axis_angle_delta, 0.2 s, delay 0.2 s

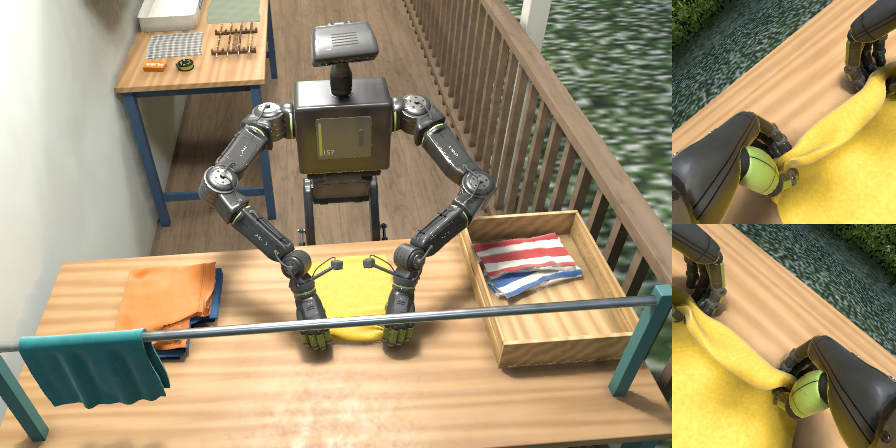R 599 -91 818, -6 14 -99, 98 19 -3, 11, tips 16 34 122, 21 59 124, 4 61 124, -12 61 122, -28 62 109. L 600 77 819, -8 -14 -99, -98 19 5, 24, tips 16 -27 124, 21 -65 125, 4 -65 125, -13 -65 122, -28 -67 109. Base. Camera 1617 -79 2119, -75 2 -66, 6 100 -3

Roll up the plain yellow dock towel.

right position: 0.9 0.1 0.0; rotation: 0.05 1.00 -0.03 1.6; gripper: 0.0; thumb: 0.0 0.7 -0.1; index: 0.0 -0.6 -0.1; middle: 0.0 -0.5 -0.1; ring: 0.0 -0.6 0.0; little: 0.0 -0.5 0.0
left position: 0.9 -0.1 0.0; rotation: -0.01 0.98 -0.18 1.6; gripper: 0.0; thumb: 0.1 -2.2 -0.7; index: 0.0 1.3 -0.4; middle: 0.0 0.9 -0.3; ring: 0.0 0.6 0.0; little: 0.1 0.6 0.0
